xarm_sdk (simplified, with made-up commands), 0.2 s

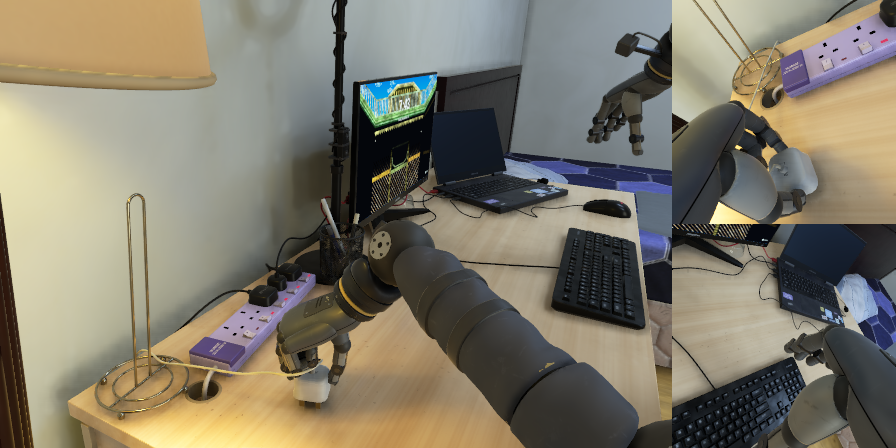R 544 62 291, 0 0 -100, 100 0 0, 96, tips 15 -12 123, 21 106 124, 4 106 125, -13 107 122, -28 104 102. L 268 659 46, 10 -3 -99, -28 -96 0, 25, tips 13 -19 125, 14 -73 125, 6 -44 65, -10 -43 57, -21 -41 52. Camera -269 726 452, 92 -16 -34, -16 -99 2
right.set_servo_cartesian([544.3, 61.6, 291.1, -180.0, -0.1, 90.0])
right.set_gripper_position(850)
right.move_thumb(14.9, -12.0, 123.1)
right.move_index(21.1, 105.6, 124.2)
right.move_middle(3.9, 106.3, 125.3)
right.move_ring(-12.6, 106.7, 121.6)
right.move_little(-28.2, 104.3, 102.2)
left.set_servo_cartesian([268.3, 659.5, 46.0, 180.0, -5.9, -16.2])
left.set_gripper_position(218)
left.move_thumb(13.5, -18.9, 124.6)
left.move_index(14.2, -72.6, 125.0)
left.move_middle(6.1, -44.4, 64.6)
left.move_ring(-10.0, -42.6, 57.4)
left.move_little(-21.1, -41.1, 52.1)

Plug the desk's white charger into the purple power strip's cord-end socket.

right.set_servo_cartesian([544.7, 62.6, 290.8, -180.0, 0.0, 89.9])
left.set_servo_cartesian([267.1, 660.2, 41.4, 180.2, -15.8, -16.2])
left.set_gripper_position(84)
left.move_thumb(15.5, -28.6, 123.5)
left.move_index(16.1, -64.9, 124.3)
left.move_middle(6.1, -44.4, 64.9)
left.move_ring(-10.2, -42.8, 57.2)
left.move_little(-20.8, -41.0, 52.0)
